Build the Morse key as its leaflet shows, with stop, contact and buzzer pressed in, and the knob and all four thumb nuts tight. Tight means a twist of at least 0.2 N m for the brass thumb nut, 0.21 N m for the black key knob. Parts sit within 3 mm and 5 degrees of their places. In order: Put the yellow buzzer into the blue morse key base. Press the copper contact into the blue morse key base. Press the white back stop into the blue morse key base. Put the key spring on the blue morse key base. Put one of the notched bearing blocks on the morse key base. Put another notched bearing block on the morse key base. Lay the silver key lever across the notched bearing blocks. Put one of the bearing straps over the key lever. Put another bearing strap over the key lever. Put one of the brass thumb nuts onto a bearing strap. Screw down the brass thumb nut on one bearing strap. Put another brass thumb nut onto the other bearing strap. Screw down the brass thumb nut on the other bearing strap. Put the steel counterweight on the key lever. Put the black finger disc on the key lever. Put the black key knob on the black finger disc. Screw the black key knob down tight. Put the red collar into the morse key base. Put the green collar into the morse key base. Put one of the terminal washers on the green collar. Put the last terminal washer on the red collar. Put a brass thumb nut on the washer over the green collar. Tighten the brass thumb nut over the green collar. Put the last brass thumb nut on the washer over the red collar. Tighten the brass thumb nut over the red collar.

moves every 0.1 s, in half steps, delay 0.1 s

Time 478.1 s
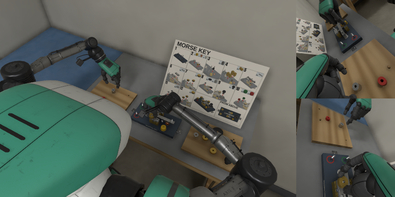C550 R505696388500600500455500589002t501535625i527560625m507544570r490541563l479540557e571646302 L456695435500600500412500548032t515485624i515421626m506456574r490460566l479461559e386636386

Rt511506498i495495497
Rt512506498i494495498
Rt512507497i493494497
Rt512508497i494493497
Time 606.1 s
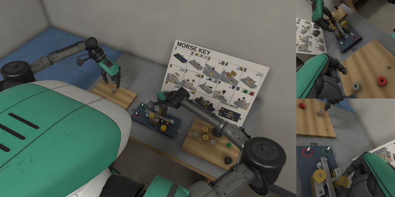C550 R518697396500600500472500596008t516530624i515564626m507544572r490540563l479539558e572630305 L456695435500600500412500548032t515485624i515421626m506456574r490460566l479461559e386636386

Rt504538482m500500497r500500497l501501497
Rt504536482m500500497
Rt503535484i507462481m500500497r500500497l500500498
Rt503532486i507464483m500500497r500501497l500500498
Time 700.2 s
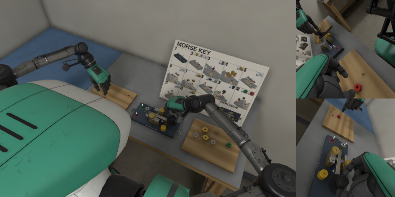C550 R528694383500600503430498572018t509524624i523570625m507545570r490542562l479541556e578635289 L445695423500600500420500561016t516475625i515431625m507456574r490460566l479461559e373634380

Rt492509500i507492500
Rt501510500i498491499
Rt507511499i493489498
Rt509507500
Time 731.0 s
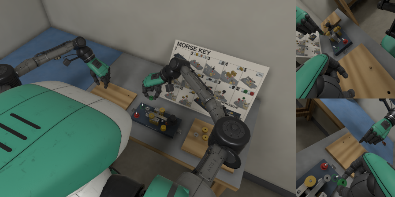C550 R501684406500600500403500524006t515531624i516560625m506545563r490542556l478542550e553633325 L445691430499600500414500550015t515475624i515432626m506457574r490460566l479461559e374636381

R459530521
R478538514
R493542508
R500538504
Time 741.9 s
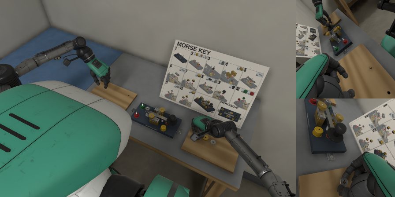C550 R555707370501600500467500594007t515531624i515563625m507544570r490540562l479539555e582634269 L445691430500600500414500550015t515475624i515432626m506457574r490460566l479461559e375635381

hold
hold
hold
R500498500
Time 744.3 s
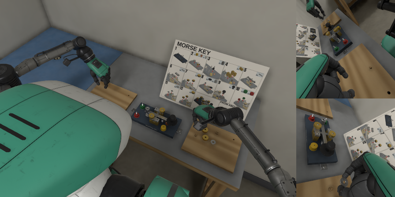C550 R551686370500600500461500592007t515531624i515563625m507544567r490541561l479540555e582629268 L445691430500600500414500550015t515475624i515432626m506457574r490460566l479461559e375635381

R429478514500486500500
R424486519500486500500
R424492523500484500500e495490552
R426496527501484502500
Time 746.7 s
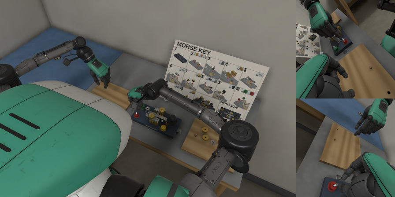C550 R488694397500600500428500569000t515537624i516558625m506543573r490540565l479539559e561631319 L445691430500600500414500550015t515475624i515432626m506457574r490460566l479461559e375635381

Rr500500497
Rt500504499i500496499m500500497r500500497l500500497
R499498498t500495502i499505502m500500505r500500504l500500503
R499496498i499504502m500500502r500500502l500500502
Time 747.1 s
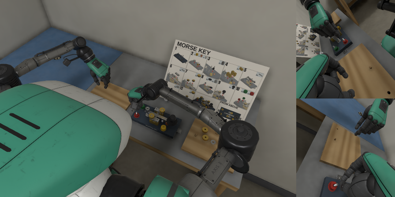C550 R488694397500600500428500569000t515540623i516554624m506543570r490540562l479539556e561631319 L445691430500600500414500550015t515475624i515432626m506457574r490460566l479461559e375635381

R500492500m500500502r500500502
R501488502m500501502r500500502l500500501
R502486504
R503482501
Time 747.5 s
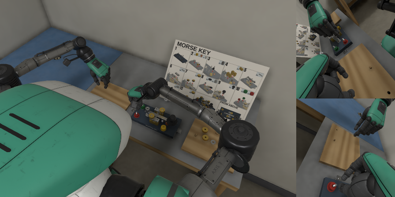C550 R488692397500600500428500569000t515536625i516558626m506544574r490540566l479539559e561630319 L445691430500600500414500550015t515475624i515432626m506457574r490460566l479461559e375635381

R503480501
R504478503500502500500
R507476505500512500500
R513476507500520500500
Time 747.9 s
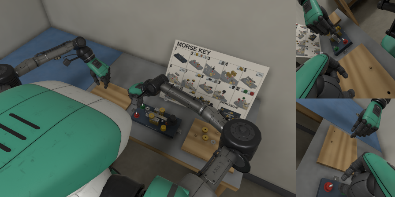C550 R489687398500600500430500572000t515536625i516558626m506544574r490540566l479539559e561628318 L445691430500600500414500550015t515475624i515432626m506457574r490460566l479461559e375635381

R522480511500528500500e503472494
R526486516500532500500
R529490517500534500500
R529498517500534500500
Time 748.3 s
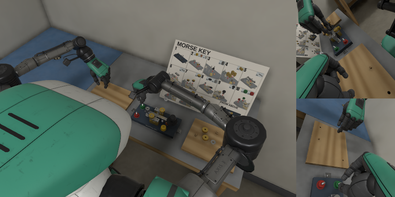C550 R494684401500600500448500586000t515536625i516558626m506544574r490540566l479539559e562624317 L445691430500600500414500550015t515475624i515432626m506457574r490460566l479461559e375635381

R529498517500534500500
R531502516499534498500
R531500516499534498500e496486502
R528498515502534499500
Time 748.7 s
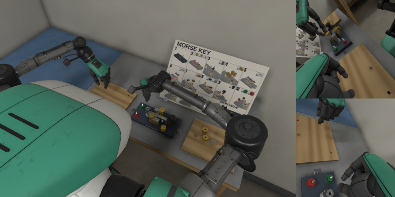C550 R501684405500600500472500596000t515536625i516558626m506544574r490540566l479539559e562622317 L445691430500600500414500550015t515475624i515432626m506457574r490460566l479461559e375635381

R528498515502534499500
R531498516500534500500
R531498516499534498500
R531500516499534498500
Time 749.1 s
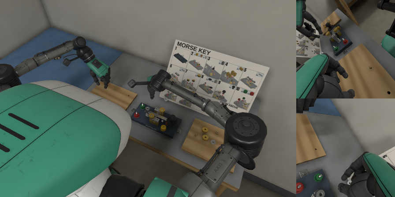C550 R507684408500600500498500600000t515536625i516558626m506544574r490540566l479539559e561621318 L445691430500600500414500550015t515475624i515432626m506457574r490460566l479461559e375635381

R528502515500534500500e489492510
R528504515502534499500
R528504515501532497500
R525506514500530500500
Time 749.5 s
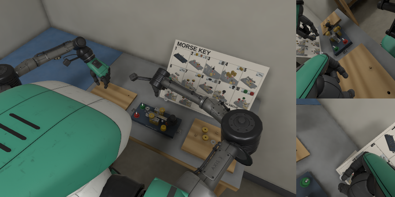C550 R513685412500600500523500597000t515536625i516558626m506544574r490540566l479539559e559620320 L445691430500600500414500550015t515475624i515432626m506457574r490460566l479461559e375635381

R522508511500526500500
R518510509500522500500
R515508508499520498500
R514506506499518498500
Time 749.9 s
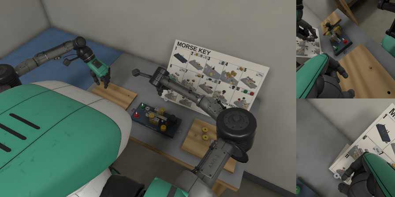C550 R518687414500600500540500592000t515536625i516558626m506544574r490540566l479539559e556621322 L445691430500600500414500550015t515475624i515432626m506457574r490460566l479461559e375635381

R509504504500514500500
R509504504500510500500
R506502503500506500500
R503502501
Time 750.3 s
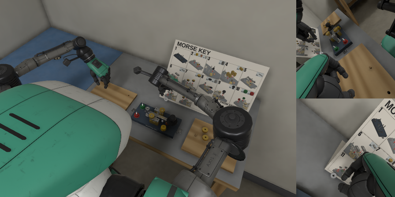C550 R520688415500600500547500588000t515536625i516558626m506544574r490540566l479539559e555622323 L445691430500600500414500550015t515475624i515432626m506457574r490460566l479461559e375635381

hold
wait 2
Rt500498500i500504500
Rt499486502i499514502
Rt500472502i498531502
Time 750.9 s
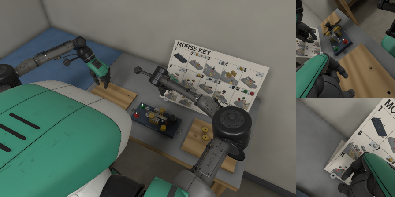C550 R520688415500600500547500588006t515532625i516563627m506544574r490540566l479539559e555622323 L445691430500600500414500550015t515475624i515432626m506457574r490460566l479461559e375635381

Rt500461499i498535499
Rt501468497i500524497
Ri502512497
Rt500490498i501508498
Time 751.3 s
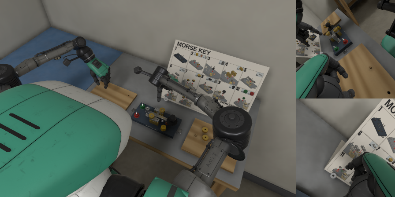C550 R520688415500600500547500588061t515493624i515594627m506544574r490540566l479539559e555622323 L445691430500600500414500550015t515475624i515432626m506457574r490460566l479461559e375635381

Ri501512497
Ri500511497
Rt500501500i500503499
R500500500t500506501i499493500
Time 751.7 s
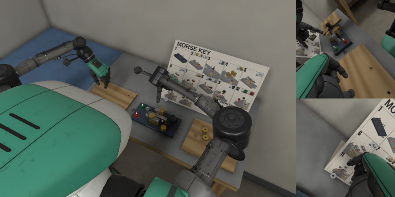C550 R520688415500600500547500588070t515489623i515604624m506544574r490540566l479539559e555622323 L445691430500600500414500550015t515475624i515432626m506457574r490460566l479461559e375635381

R500504500t500511501i500488501
R501510502t500513500i500487495
R504514503t500512495i500487488
R504518503t500512489i501487483
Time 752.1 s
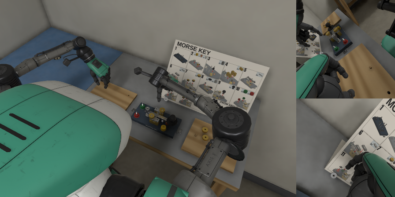C550 R520690415500600500547500588045t515504623i515585620m506544574r490540566l479539559e555623324 L445691430500600500414500550015t515475624i515432626m506457574r490460566l479461559e375635381

R502522504t500512484i501490488e496504505
R502524504t501510487i501497494
R502524504t500505493i500498499
R503524505t500503498
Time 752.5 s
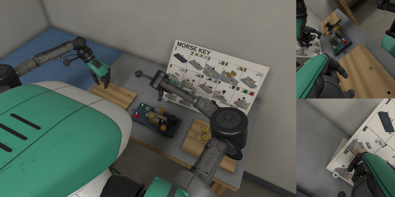C550 R520695416500600500547500588028t516517607i516576608m506544574r490540566l479539559e554625324 L445691430500600500414500550015t515475624i515432626m506457574r490460566l479461559e374636381

R502526504t500501500i500497500
R502524504i500499500
R502522504t500501500
R502516504t500501499
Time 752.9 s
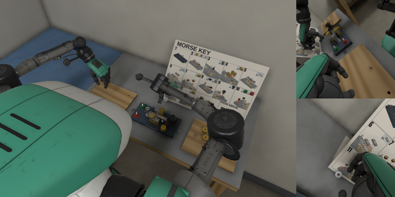C550 R521700417500600499547500588026t516518607i516574608m506544574r490540566l479539559e553628325 L445691430500600500414500550015t515475624i515432626m506457574r490460566l479461559e374636381

R501508502
R500502500
hold
R500500500
hold
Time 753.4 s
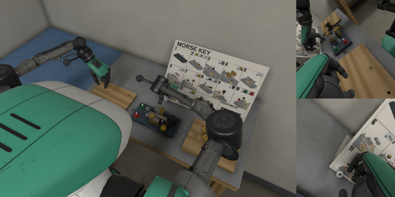C550 R521702418500600500547500588025t516519606i516574608m506544574r490540566l479539559e553629326 L445691430500600500414500550015t515475624i515432626m506457574r490460566l479461559e374636381

Rt501503501i501498501
Rt502506500
Rt502506500
Rt501507500i501498501
Rt500507500
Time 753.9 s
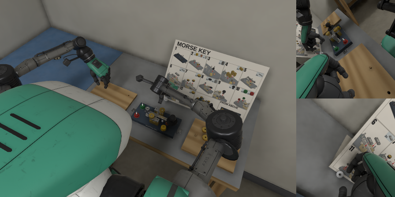C550 R521702418500600500547500588017t518526606i517572609m506544574r490540566l479539559e553629326 L445691430500600500414500550015t515475624i515432626m506457574r490460566l479461559e374636381

Rt500507500
Rt500506500i501498501
Rt500505500
Rt500504501
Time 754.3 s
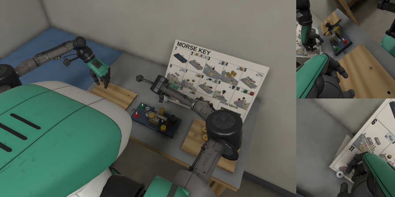C550 R521702418500600500547500588008t518534607i519570610m506544574r490540566l479539559e553629326 L445691430500600500414500550015t515475624i515432626m506457574r490460566l479461559e374636381

Rt500502502i501498501
Rt500502502
Rt500502502i501498501
Rt499502502i501498501
Rt499502502
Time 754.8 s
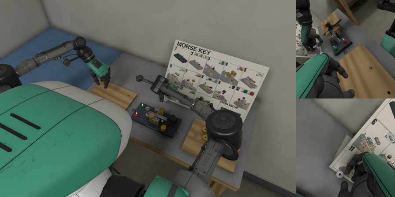C550 R521702418500600500547500588004t518537610i520568611m506544574r490540566l479539559e553629326 L445691430500600500414500550015t515475624i515432626m506457574r490460566l479461559e374636381

R499496498t499502502i501498501
R498490496
R497480495t500502502i501498501
R495472494
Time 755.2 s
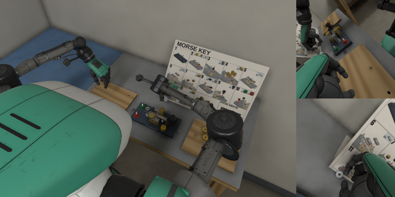C550 R521700417500600500547500588001t517539612i521565613m506544574r490540566l479539559e554628325 L445691430500600500414500550015t515475624i515432626m506457574r490460566l479461559e374636381

R496468493t500502502i500498501
R498468492t499502502e503478496
R497472495i499498501
R498478496t500502502
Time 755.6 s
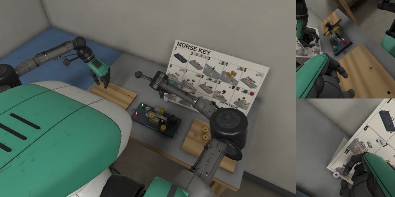C550 R520693416500600500547500588000t516541615i521563614m506544574r490540566l479539559e554624324 L445691430500600500414500550015t515475624i515432626m506457574r490460566l479461559e375635381

R498490496t500502502i500498501
hold
Rt500502502
Ri500500501
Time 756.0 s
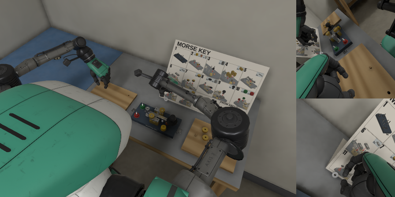C550 R520692415500600500547500588000t516543617i521561615m506544574r490540566l479539559e555623324 L445691430500600500414500550015t515475624i515432626m506457574r490460566l479461559e375635381

hold
Rt500498502i500503503
Rt499485506i499514508
Rt499469508i497530510
Rt499455504i495534505
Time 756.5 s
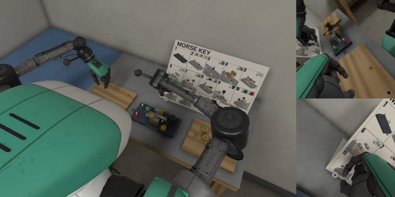C550 R520692415500600500547500588007t515535622i520571622m506544574r490540566l479539559e555623324 L445691430500600500414500550015t515475624i515432626m506457574r490460566l479461559e375635381

Rt500460499i495527499
hold
Rt500488497i499506498
hold
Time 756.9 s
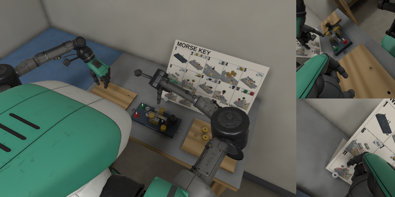C550 R520692415500600500547500588068t515491624i515604624m506544574r490540566l479539559e555623324 L445691430500600500414500550015t515475624i515432626m506457574r490460566l479461559e375635381

Ri500501500
hold
hold
Rt500509502i500491502
